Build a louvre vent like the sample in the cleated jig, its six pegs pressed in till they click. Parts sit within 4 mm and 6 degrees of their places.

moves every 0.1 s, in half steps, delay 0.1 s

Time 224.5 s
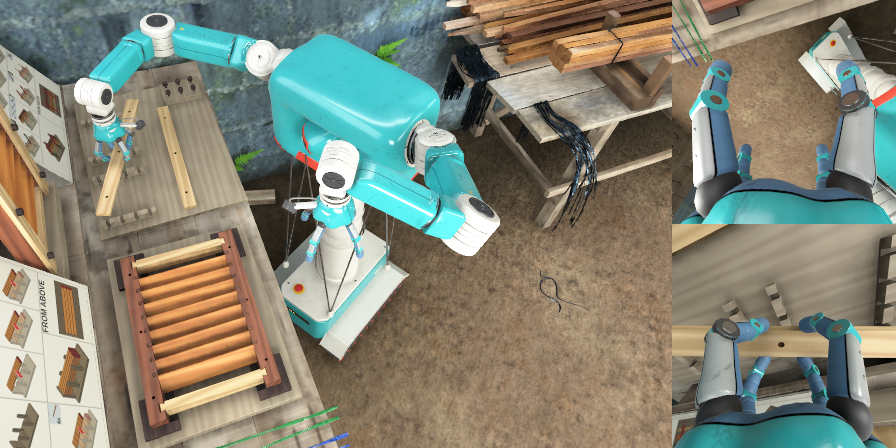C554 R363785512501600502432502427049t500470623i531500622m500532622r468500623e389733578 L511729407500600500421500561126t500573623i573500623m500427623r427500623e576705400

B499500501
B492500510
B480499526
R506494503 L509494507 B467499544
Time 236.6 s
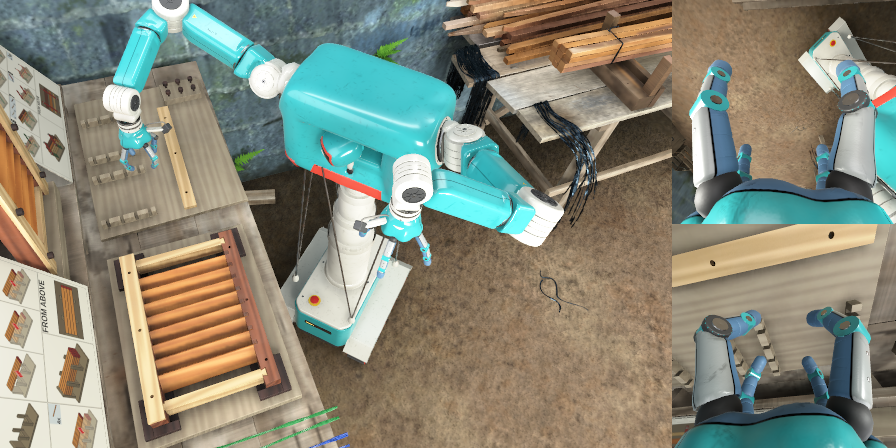C554 R382785510501600501444501417068t500459623i540500623m500541623r459500623e405705572 L544729400500600500411500545126t500573623i573500623m500427623r427500623e609705406

R542506594500484500500
R541508592500484500500
R531518572500486500500
R522530547500492500500
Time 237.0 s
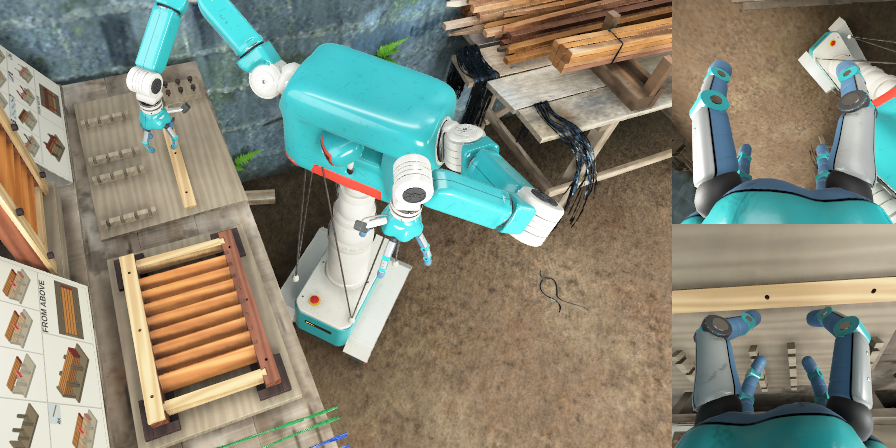C554 R391787530500600500455500410068t500459623i540500623m500541623r459500623e420689578 L544729400500600500411500545126t500573623i573500623m500427623r427500623e609705406

R509534522500496500500
R502526507
R501514503
hold
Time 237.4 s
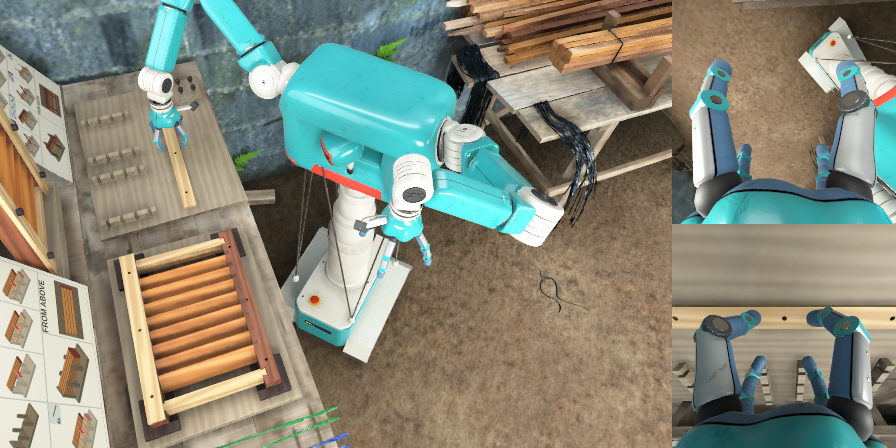C554 R394794536500600500459500409068t500459623i540500623m500541623r459500623e421688578 L544729400500600500411500545126t500573623i573500623m500427623r427500623e609705406

hold
hold
hold
hold
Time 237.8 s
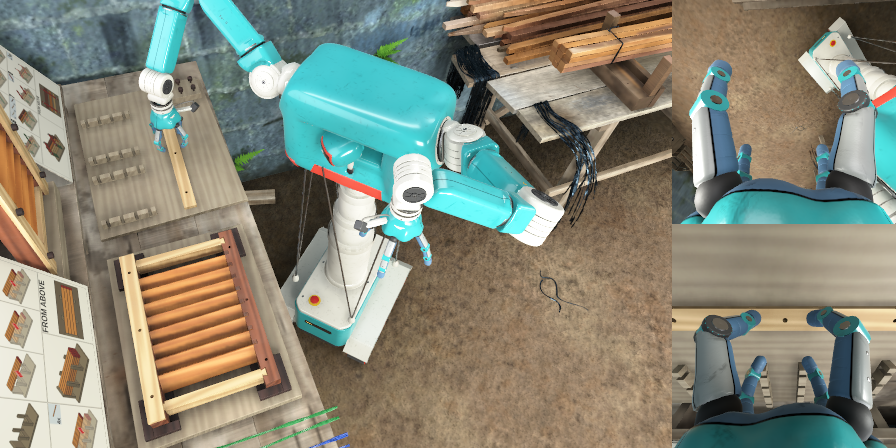C554 R394795536500600500459500409068t500459623i540500623m500541623r459500623e420688578 L544729400500600500411500545126t500573623i573500623m500427623r427500623e609705406

hold
R501508498501500498500
R503522499
R502534501
